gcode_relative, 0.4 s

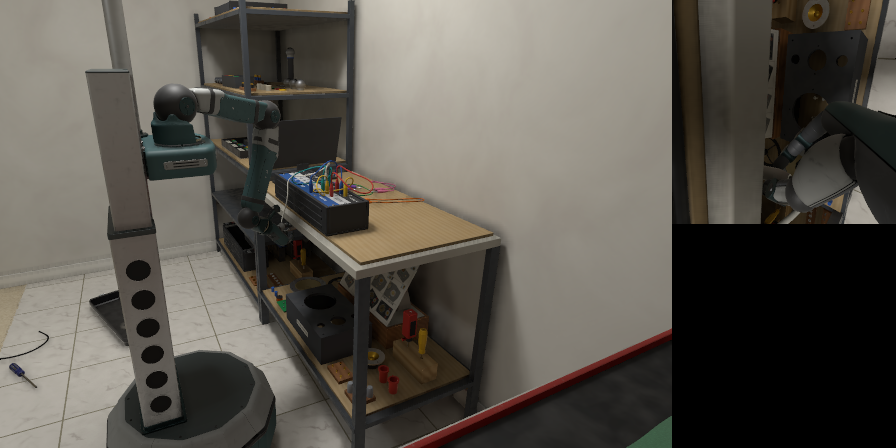R 452 204 711, 70 71 -6, 27 -34 -90, 5, tips 15 33 124, 15 61 125, 6 44 74. Base. Camera -73 -1338 1339, 40 85 -35, 91 -42 0

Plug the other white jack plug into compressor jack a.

G91 G1 X0.0 Y0.0 Z0.0 A0.0 B0.0 C0.0 S0.0
M100 (thumb) 1.9 13.9 -5.6
M100 (index) 3.2 -13.0 -5.5
M100 (middle) 0.4 0.0 -2.6
